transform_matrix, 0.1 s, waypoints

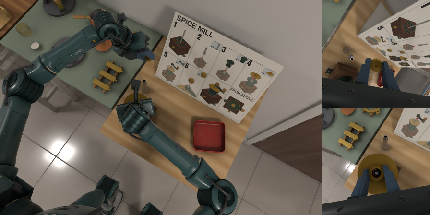R 484 111 176, 39 36 -85, 68 -73 1, 31. L 643 158 221, 30 -41 -86, 36 -79 50, 25. Base. Camera 304 -107 927, 27 17 -95, 52 -86 0
right matrix: 0.616 0.685 0.390 0.484 0.583 -0.729 0.359 0.111 0.530 0.006 -0.848 0.176; gripper: 0.031
left matrix: 0.885 0.360 0.296 0.643 0.458 -0.790 -0.407 0.158 0.087 0.496 -0.864 0.221; gripper: 0.025
base: 0.000 0.000 0.000

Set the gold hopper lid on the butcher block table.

right matrix: 0.615 0.685 0.391 0.487 0.583 -0.728 0.360 0.108 0.531 0.007 -0.847 0.211; gripper: 0.021
left matrix: 0.885 0.360 0.296 0.643 0.458 -0.790 -0.408 0.158 0.087 0.496 -0.864 0.221; gripper: 0.015
base: 0.000 0.000 0.001
